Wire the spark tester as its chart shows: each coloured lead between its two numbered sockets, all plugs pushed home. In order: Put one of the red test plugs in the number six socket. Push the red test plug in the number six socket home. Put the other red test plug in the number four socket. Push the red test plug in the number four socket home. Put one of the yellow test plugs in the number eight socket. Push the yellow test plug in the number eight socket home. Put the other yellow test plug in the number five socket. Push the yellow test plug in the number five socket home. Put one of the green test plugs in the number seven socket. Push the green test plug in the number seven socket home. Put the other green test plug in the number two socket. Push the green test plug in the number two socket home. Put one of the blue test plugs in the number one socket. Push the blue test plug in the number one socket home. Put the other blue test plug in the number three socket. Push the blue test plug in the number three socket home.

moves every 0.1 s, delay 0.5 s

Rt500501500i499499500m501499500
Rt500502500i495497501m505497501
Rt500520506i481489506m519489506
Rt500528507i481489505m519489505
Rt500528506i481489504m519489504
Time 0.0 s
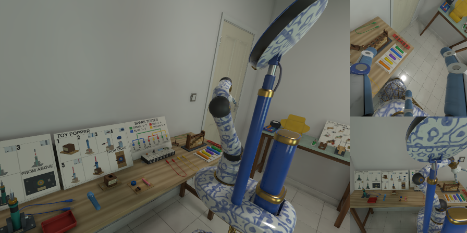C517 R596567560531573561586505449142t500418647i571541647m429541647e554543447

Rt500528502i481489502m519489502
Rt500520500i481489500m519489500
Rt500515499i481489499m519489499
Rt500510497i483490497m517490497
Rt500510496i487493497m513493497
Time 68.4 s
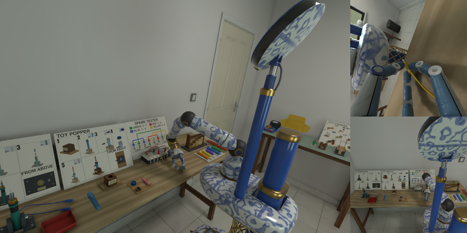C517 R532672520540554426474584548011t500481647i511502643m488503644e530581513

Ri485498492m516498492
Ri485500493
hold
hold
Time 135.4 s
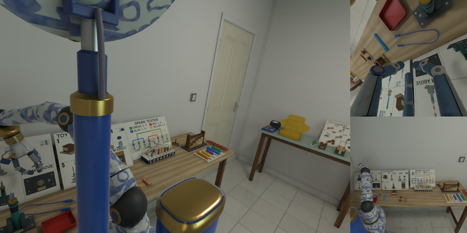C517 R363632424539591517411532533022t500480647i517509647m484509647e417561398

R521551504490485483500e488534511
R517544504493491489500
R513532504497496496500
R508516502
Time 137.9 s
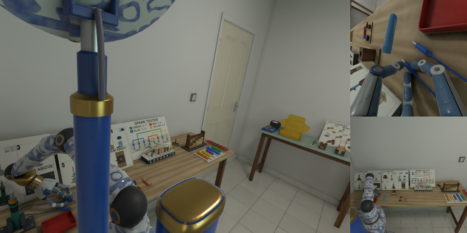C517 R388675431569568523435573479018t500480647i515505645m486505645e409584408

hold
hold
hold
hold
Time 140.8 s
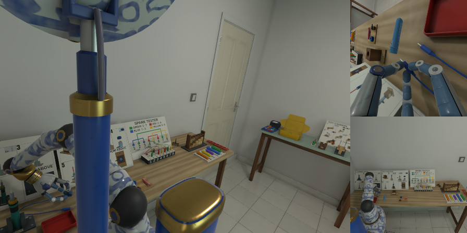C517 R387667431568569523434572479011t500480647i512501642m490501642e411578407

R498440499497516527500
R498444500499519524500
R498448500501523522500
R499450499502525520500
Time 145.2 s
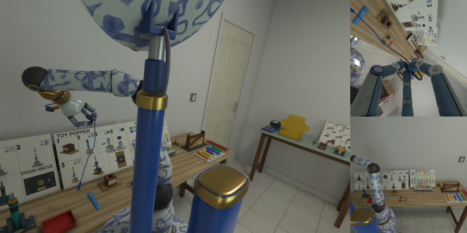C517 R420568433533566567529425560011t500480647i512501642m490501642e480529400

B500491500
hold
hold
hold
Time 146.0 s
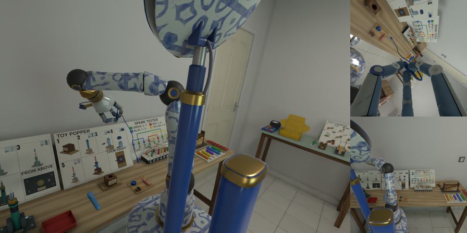C517 R439568450533566567529425560011t500480647i512501642m490501642e499529417

R517500516e519492475
R534500531
R541498533
R535498530
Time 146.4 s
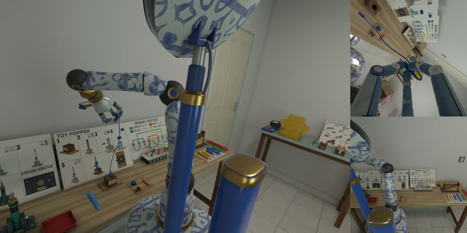C517 R438568450533566567529425560011t500480647i512501642m490501642e499529417

R535499532
R541499536
R545499539
R546499542
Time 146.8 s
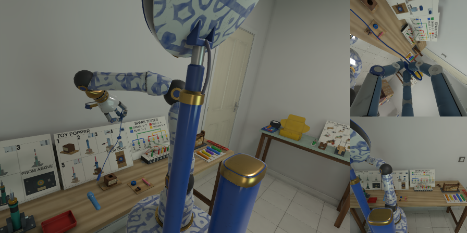C517 R448568458534566567529425560011t500480647i512501642m490501642e508526402

R547499542
R548499542
R548499542
R548500542
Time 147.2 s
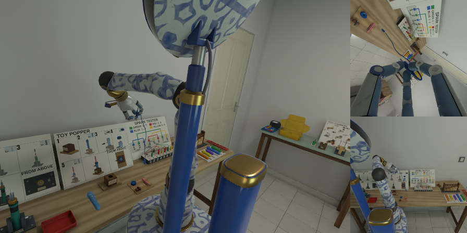C517 R461568470533567566529426560011t500480647i512501642m490501642e511527390

R548500542
R548499542
R547499541
R546500541501499499500
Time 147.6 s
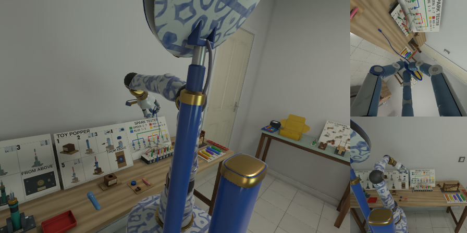C517 R482568489533567566529426561011t500480647i512501642m490501642e514527386

R543500538
R539502534
R532512529
R527525525
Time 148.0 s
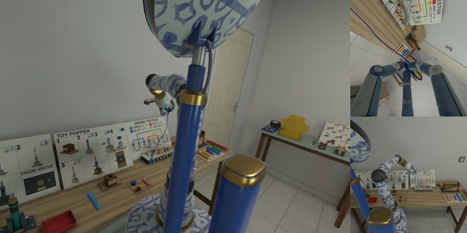C517 R499568505533568566529426561011t500480647i512501642m490501642e514526390

R524542522
R519553519
R501556515
R479552511
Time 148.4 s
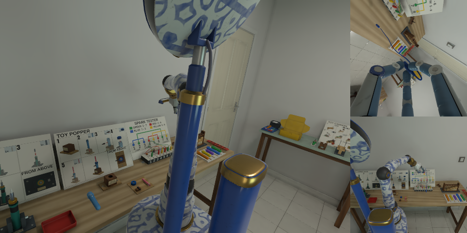C517 R517569520532567566529426561011t500480647i512501642m490501642e515526400

R459542508
R449533506
R444527504
R443527504500500501500
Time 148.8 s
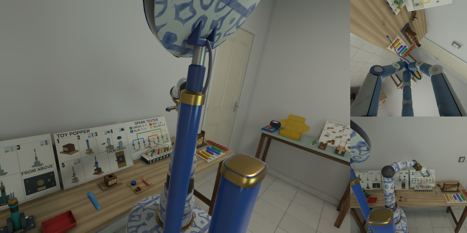C517 R527584530533567567528426561011t500480647i512501642m490501642e516526409

R445531504
R449536504
R454542504e480518535
R458546504
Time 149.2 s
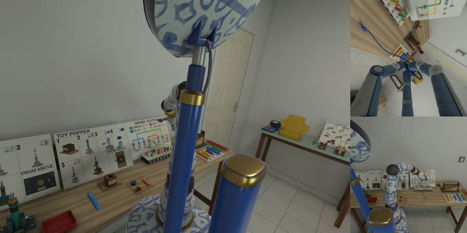C517 R513602534533567567528425560011t500480647i512501642m490501642e513528420

R463549504
R467552502
R476556501
R486557501
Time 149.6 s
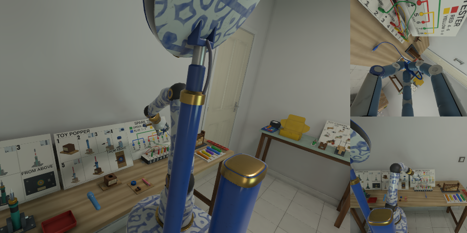C517 R491615535533567567529425560011t500480647i512501642m490501642e506533433

R494548500
R498536500e492519516
R500519499
hold
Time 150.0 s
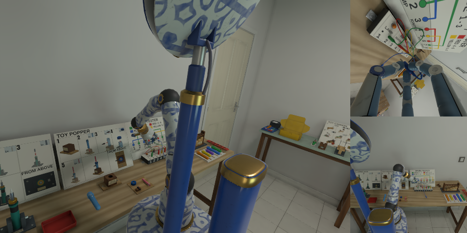C517 R474635537533567567529425560011t500480647i512501642m490501642e495543447

R501500500
hold
R501500500499500500500
hold
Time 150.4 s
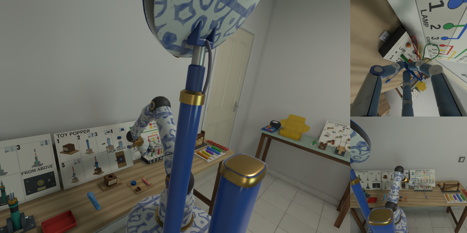C517 R470656537533566567528425560011t500480647i512501642m490501642e488554457

hold
hold
hold
hold
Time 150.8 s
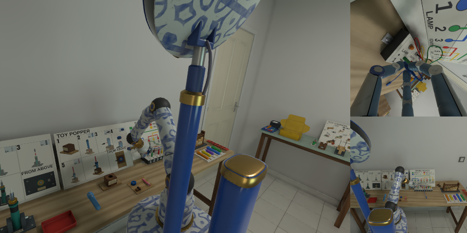C517 R470657537533566567528425560011t500480647i512501642m490501642e488554457

hold
hold
hold
hold
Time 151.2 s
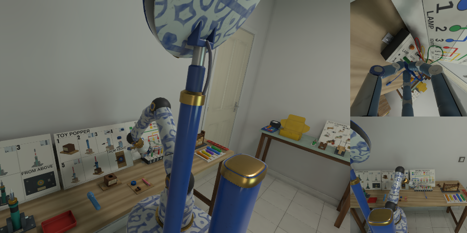C517 R470657537533567567528426560011t500480647i512501642m490501642e488554457

hold
R498502501
R497505502
R496507502
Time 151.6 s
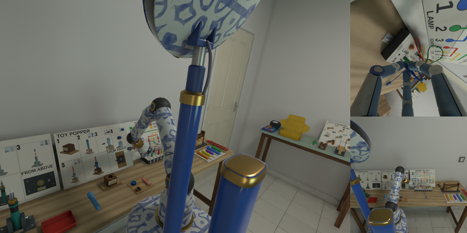C517 R470657537533567567528426560011t500480647i512501642m490501642e488554457

R497507502
R500505502
R503504502
R505503502
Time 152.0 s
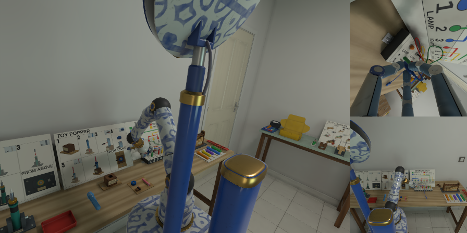C517 R470657537533567567529426560011t500480647i512501642m490501642e488554457

R504503502
R504502502
R503502502
R501502501
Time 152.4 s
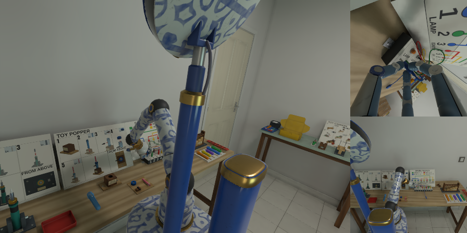C517 R469660538533567567528426560011t500480647i512501642m490501642e486557459

R498502500
hold
hold
hold
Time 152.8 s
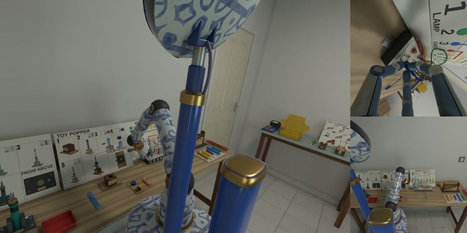C517 R471661539533567567528426560011t500480647i512501642m490501642e487557460

hold
hold
R501501500
R501502501
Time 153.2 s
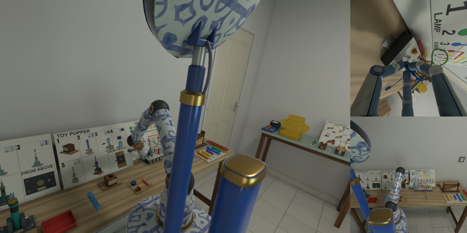C517 R471662539533567567528426560011t500480647i512501643m490501642e486558460

R501503501
R500504500
R500504500
R500505500
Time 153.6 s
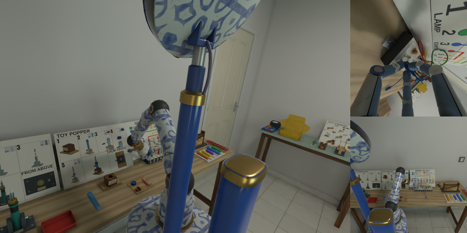C517 R471662539533567567528426560011t500480647i512501643m490501642e486558460

hold
hold
hold
R501501501
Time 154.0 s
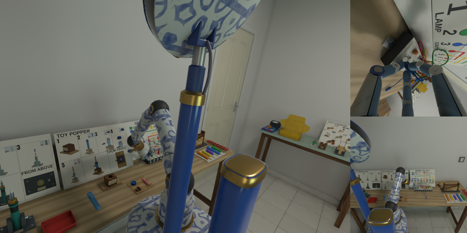C517 R471662539533567567529425560011t500480647i512502643m490501642e486558460

Rt500503499i499505501m502504501
Rt500505498i500505502m499505502
Rt500509496i495501499m504501499
Rt500510495i490497496m509497496
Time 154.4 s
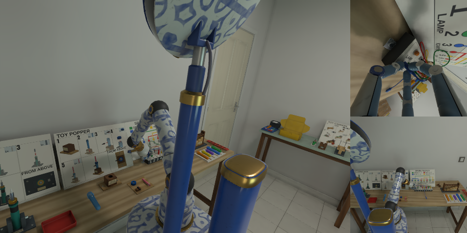C517 R471663539533567567529426560011t500480647i512502643m490501642e486559460

Rt500507497i490497496m509497496
R502499502497500502500t500503499m508498497
R502498504493500504500t500501500i492499497m507499497
R503496505487500506500t500500501i493500498m505500498
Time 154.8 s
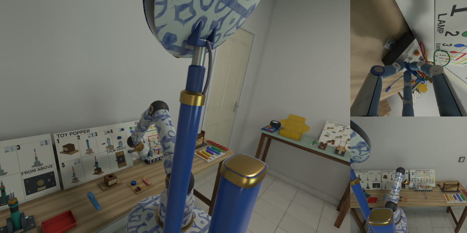C517 R471663539533567567529426560012t500483646i513504644m489504644e486559460

R503494505483500508500t500499501i495501499m504501499
R503492505481500510500t500498501i496503500m503503500
R502491505480500510500t500498501i497504500m502504501
R502490504479499511500t500498500i499504500m500504501
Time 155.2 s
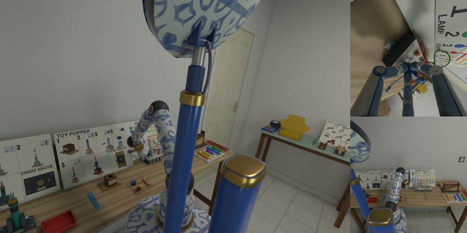C517 R471663539531569565530428563007t500489644i512504644m490503644e488558461

R502491504479499511500t500497501i501504501m497505502
R502492503480500511500e532519519
R501493503480500511500
R502495502485499508500
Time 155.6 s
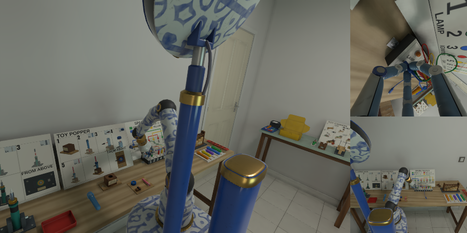C517 R471662540523586546537449578009t500487645i513504645m489503644e500557464

hold
hold
R499500499500501500500t500501500i499500500m501499500
R499500499t500504500i497498500m504497500
